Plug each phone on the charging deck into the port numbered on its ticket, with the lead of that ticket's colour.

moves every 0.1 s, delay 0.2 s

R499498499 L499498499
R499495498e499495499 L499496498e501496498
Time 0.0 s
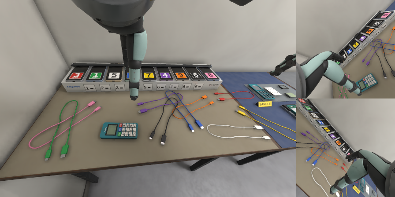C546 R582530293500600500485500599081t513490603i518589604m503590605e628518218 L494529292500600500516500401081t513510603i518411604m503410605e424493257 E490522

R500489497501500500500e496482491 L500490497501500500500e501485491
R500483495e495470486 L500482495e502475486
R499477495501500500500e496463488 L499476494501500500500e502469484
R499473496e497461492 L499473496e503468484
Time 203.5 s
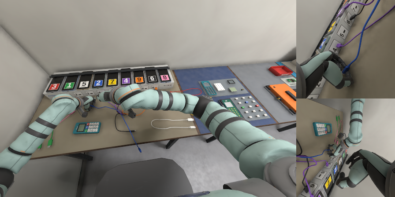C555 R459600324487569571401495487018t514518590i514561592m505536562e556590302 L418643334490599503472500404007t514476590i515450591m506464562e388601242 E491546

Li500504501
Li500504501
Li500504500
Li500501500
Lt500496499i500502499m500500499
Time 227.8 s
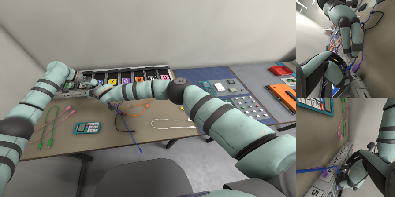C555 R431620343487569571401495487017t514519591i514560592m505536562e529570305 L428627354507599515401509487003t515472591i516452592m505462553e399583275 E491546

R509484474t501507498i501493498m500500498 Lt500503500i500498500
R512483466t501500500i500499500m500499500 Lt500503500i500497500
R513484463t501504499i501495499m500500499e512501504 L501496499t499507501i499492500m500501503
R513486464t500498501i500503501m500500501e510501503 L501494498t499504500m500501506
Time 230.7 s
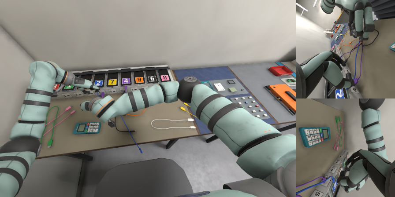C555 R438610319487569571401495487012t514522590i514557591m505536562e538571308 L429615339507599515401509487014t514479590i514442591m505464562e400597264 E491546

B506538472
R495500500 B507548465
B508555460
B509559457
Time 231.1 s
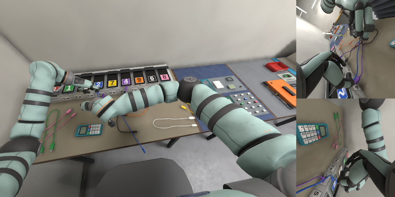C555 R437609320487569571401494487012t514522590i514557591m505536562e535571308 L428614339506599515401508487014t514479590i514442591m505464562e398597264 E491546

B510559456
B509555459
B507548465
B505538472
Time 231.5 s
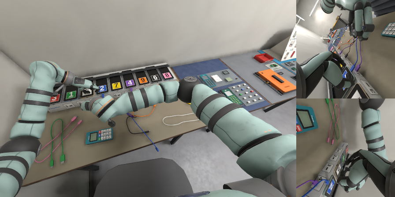C555 R439610320487569571401495487012t514522590i514557591m505536562e538571309 L430614340507599515401509487014t514479590i514442591m505464562e401597265 E491546

B504525481
B502511491
hold
hold
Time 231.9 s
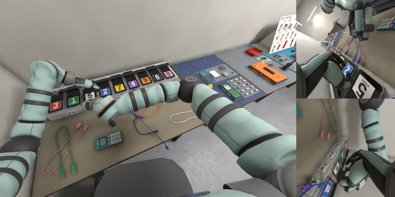C555 R440610319488569571401495487012t514522590i514557591m505536562e541571308 L431615339507599515401509487014t514479590i514442591m505464562e402597265 E491546

hold
hold
hold
hold
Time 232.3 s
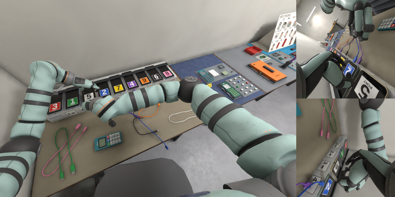C555 R438609319487569571401495487012t514522590i514557591m505536562e537571308 L429614339506599515401508487014t514479590i514442591m505464562e399597264 E491546

hold
hold
hold
R507499496499499500500
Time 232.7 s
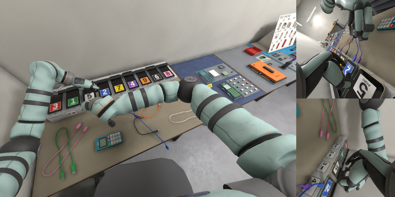C555 R439610319487569571401495487012t514522590i514557591m505536562e538571308 L430615339507599515401509487014t514479590i514442591m505464562e400597264 E491546

R515499493497497499500
R527500489494494499500
R537501485492492499500
R547502482491491497500
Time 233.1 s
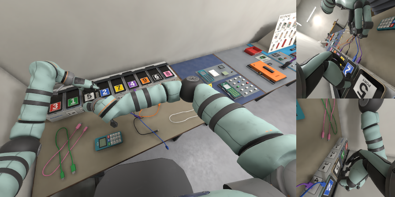C555 R442610318486571569401495485012t514522590i514557591m505536562e541571309 L430615339507599515401509487014t514479590i514442591m505464562e400597264 E491546

R552502479489490496500
R554502478488489496500e552477504
R555502478488488495500e551472500
R555503478488488494500e548470497
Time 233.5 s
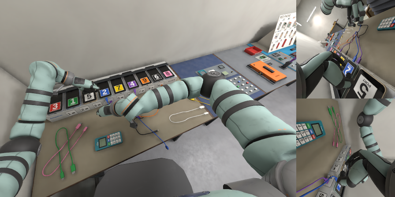C555 R460611310480580557404496472012t514522590i514557591m505536562e560567312 L429614339507599515401509487014t514479590i514442591m505464562e400597264 E491546

R555503478489488493500
R555503478489488493500
R554503477489488492500
R554503477490488492500
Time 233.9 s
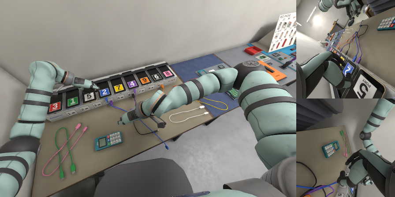C555 R483613300478589539410497456012t514522590i514557591m505536562e581555310 L429614339507599515401509487014t514479590i514442591m505464562e400597264 E491546

R553503478490488492500
R552504478490489491500e525477482
R548505479491489491500e526490482
R540508481493490492500e522501485
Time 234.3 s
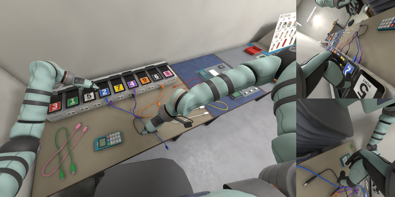C555 R507615290482596521419498441012t514522590i514557591m505536562e595539304 L429614339507599515401509487014t514479590i514442591m505464562e400597264 E491546

R531513485495492494500e515507490
R520518491496495496500
R510521495498498497500
R504520498
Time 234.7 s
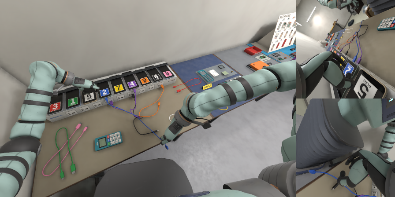C555 R524619282490599510428499431012t514522590i514557591m505536562e605538297 L429614339506599515401509487014t514479590i514442591m505464562e400597264 E491546

R501518499
R500513498
R500508498
R500503499
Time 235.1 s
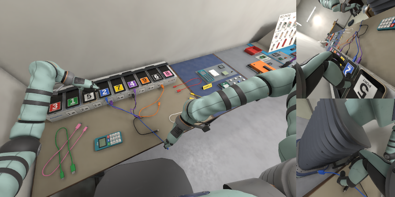C555 R527629280492599508429500429012t514522590i514557591m505536562e605544298 L429614339506599515401509487014t514479590i514442591m505464562e400597264 E491546

R500500499
hold
hold
hold
hold
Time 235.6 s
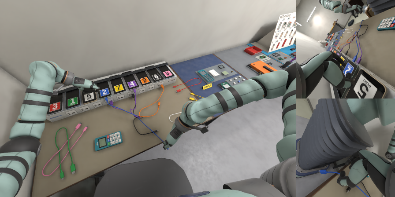C555 R527631280492599508429500429012t514522590i514557591m505536562e604546298 L429614339506599515401509487014t514479590i514442591m505464562e400597264 E491546

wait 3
R501504497501502501500t500498500i500502500
R502510495503505503500
R505516493506509505500
R506521490508511506500
R505523489508511507500
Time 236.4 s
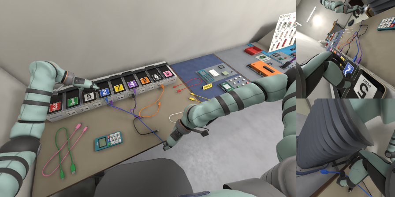C555 R528634279490599511425500433014t514521590i514559591m505536562e606547297 L429614339507599515401509487014t514479590i514442591m505464562e400597264 E491546

R504522491508511506500
R503521496506508504500
R500519501504504502500
R498517503
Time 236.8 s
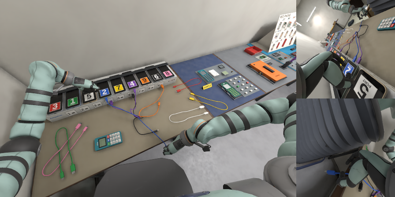C555 R530645276485596524416500447015t514520590i514559591m505536562e615561287 L429614339506599515401509487014t514479590i514442591m505464562e399597264 E491546

R497516504
R497516504
R497515503
R498512502
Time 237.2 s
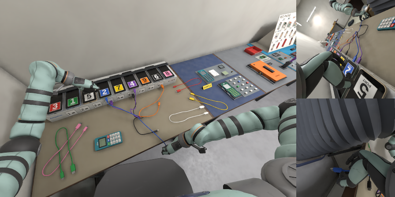C555 R529653278484595526415500448015t514520590i514559591m505536562e615569284 L429614339506599515401509487014t514479590i514442591m505464562e400597264 E491546

R498507501
R499503501
R500500500
hold
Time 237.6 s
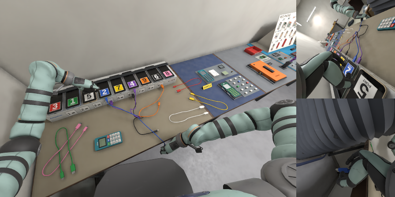C555 R528658279484595526415500448015t514520590i514559591m505536562e612573285 L429614339506599515401508487014t514479590i514442591m505464562e400597264 E491546

hold
hold
R499500500507500504500
R499501500512500508500
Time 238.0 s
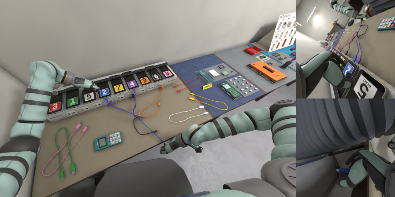C555 R528658279484595526415500448015t514520590i514559591m505536562e612573285 L429614339506599515401509487014t514479590i514442591m505464562e400597264 E491546

R501500500509501506500
hold
hold
hold
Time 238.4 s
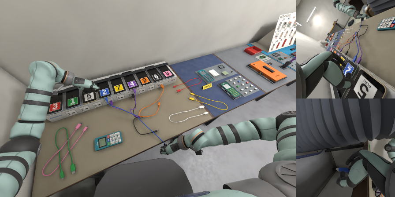C555 R528658280477590537414500449015t514520590i514559591m505536562e616577278 L429614339506599515401508487014t514479590i514442591m505464562e399597265 E491546

hold
hold
hold
hold
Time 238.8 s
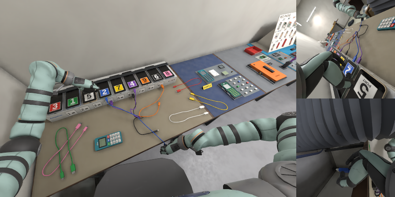C555 R528658280477590537414500449015t514520590i514559591m505536562e617578277 L429614339506599515401509487014t514479590i514442591m505464562e400597264 E491546

hold
R499499499505500503500t500502500i500498500
R499499499510500506500t500503499i500497499
R500499499512500507500t500502500i500498500
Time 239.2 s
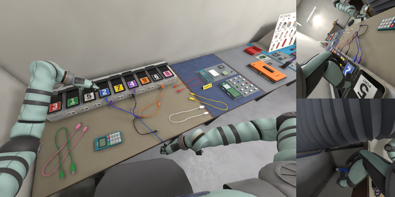C555 R528658280477589538414500449015t514520590i514559591m505536562e617578277 L429614339506599515401509487014t514479590i514442591m505464562e400597264 E491546

R501499499512500507500t500504499i501496499m500500499
Rt500500501i500500501m500500501
R500499500503500502500t500503499i501496499m500500499
Rt500498501i500502501m500500501
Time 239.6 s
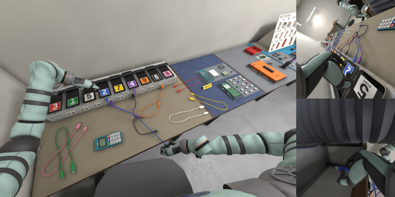C555 R527658281469580552414500448010t514523590i515556591m505536562e621583266 L429614339506599515401509487014t514479590i514442591m505464562e399597265 E491546

R500499499500500500500
hold
hold
R499499500t500503500i500497500
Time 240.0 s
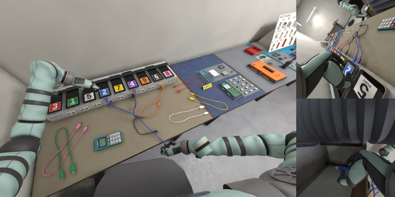C555 R527658281468579553414500448011t514523590i515556592m505536562e621583264 L429614339506599515401509487014t514479590i514442591m505464562e400597264 E491546

Rt500505500i500495500
Ri500495500
R500499500i500495500
Ri500495500
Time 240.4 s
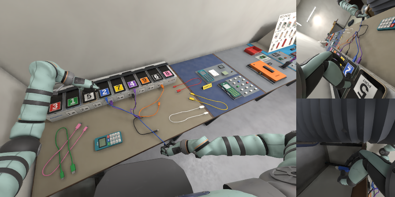C555 R527658281468579553414500448007t514525591i515554592m505536563e621584264 L429614339506599515401508487014t514479590i514442591m505464562e400597265 E491546

R500499500t500501500i501495500
Rt500502500i501494500
R500498499t500502500i501494500
R500494499499500499500t500501500i500496499
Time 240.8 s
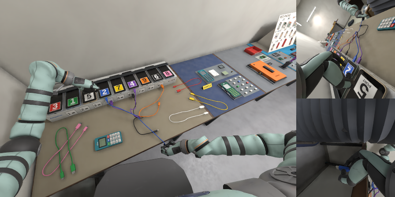C555 R527659281468579553414500448002t514527591i515549592m505536563e621584265 L429614339506599515401508487014t514479590i514442591m505464562e400597265 E491546

R500489498498499498500t500502498i500498497m500500499
R500482498496499498500t501505497i501496496m500500497
R501476498495499497500t501507496i501494495
R501473497494498496500m500500497
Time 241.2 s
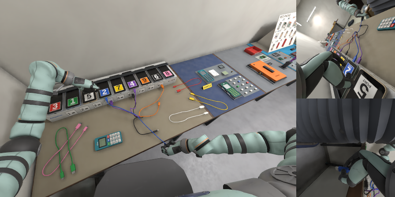C555 R527656281469581551415500448001t514528590i516546592m505536562e621582266 L429614339506599515401508487014t514479590i514442591m505464562e400597265 E491546

R500472497493498496500t501507497i502492496m500500497
R498472499493499496500
R494472501492499494500m500500497
R488472504489498493500t500507497
